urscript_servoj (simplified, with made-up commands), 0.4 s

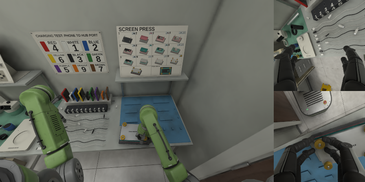R joints -27 -36 85 65 63 -151 17, 387 -38 69, 0 0 -100, 30 95 0, 19, tips 18 -21 147, 18 14 143, -18 21 147, -18 -20 144. L joints 33 -29 96 63 116 131 163, 417 505 224, 19 47 -86, -26 -82 -50, 126, tips 18 74 147, 18 -74 146, -18 -74 146, -18 74 147. Torso joints 664. Base. Camera 114 4 717, 74 3 -67, 4 -100 0
right: servoj([-0.4749, -0.6294, 1.4873, 1.1259, 1.0941, -2.6285, 0.3037])
right: rq_move(216)
right: set_thumb([0.018, -0.021, 0.147])
right: set_index([0.018, 0.014, 0.143])
right: set_middle([-0.018, 0.021, 0.147])
right: set_ring([-0.018, -0.020, 0.144])
left: servoj([0.5822, -0.5032, 1.6797, 1.0982, 2.0173, 2.2795, 2.8486])
left: rq_move(0)
left: set_thumb([0.018, 0.074, 0.147])
left: set_index([0.018, -0.074, 0.146])
left: set_middle([-0.018, -0.074, 0.146])
left: set_ring([-0.018, 0.074, 0.147])
set_torso([0.664])
set_base([0.000, 0.000, 0.0000])

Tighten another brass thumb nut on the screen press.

right: servoj([-0.4745, -0.6299, 1.4884, 1.1249, 1.0951, -2.6300, 0.3016])
right: rq_move(195)
right: set_index([0.018, 0.023, 0.147])
right: set_middle([-0.018, 0.022, 0.147])
right: set_ring([-0.018, -0.022, 0.145])
left: servoj([0.5830, -0.5049, 1.6804, 1.0996, 2.0178, 2.2797, 2.8479])
left: set_middle([-0.018, -0.074, 0.147])
set_base([0.000, 0.000, 0.0002])
